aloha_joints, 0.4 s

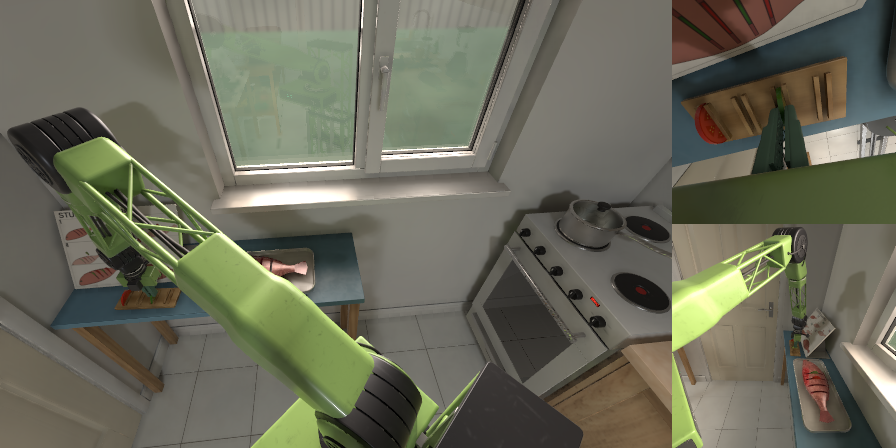R joints -13 62 95 0 23 55, 889 188 26, 0 0 -100, -67 -74 0, 5. Torso joints 816. Camera -1 136 942, 52 -51 -68, -71 -71 0
[-0.223, 1.086, 1.665, -0.003, 0.393, 0.964, 0.05, 0.816]

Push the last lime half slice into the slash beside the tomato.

[-0.206, 1.010, 1.714, -0.003, 0.419, 0.943, 0.06, 0.816]
